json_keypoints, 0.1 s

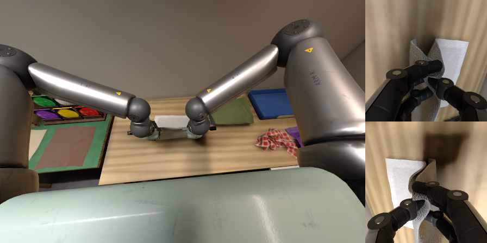R 425 -84 889, 37 0 -93, -93 1 -37, 2, tips 0 -11 144, 23 -9 141, 0 8 147, -23 -4 143. L 432 120 892, 37 0 -93, 93 0 37, 1, tips 0 12 142, 23 12 141, 0 -7 147, -23 6 143. Base. Head -5 58. Camera 124 -5 1483, 52 -5 -85, -9 -100 0
{"right": {"points": [380.1, -84.3, 1000.7, 434.7, -84.5, 893.3, 414.6, -84.3, 885.3], "thumb": [0.0, -11.0, 143.9], "index": [23.0, -9.1, 141.4], "middle": [0.0, 8.4, 147.3], "ring": [-23.0, -3.8, 143.1]}, "left": {"points": [386.8, 119.6, 1003.7, 441.5, 119.6, 896.3, 422.0, 119.6, 888.5], "thumb": [0.0, 11.8, 142.3], "index": [23.0, 11.6, 140.7], "middle": [0.0, -6.9, 146.8], "ring": [-23.0, 5.6, 142.9]}, "base": [0.0, 0.0, 0.000], "head": [-0.086, 1.014]}

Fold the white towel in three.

{"right": {"points": [367.1, -84.0, 992.0, 421.0, -84.2, 884.3, 402.4, -84.1, 876.8], "thumb": [0.0, 11.9, 130.8], "index": [23.0, -11.3, 139.7], "middle": [0.0, -9.9, 139.2], "ring": [-23.0, -9.5, 139.8]}, "left": {"points": [373.9, 119.9, 994.9, 428.1, 120.0, 887.4, 409.5, 120.1, 879.9], "thumb": [0.0, -7.7, 131.6], "index": [23.0, 13.4, 139.6], "middle": [0.0, 9.6, 139.2], "ring": [-23.0, 12.1, 139.5]}, "base": [-0.1, 0.1, 0.000]}
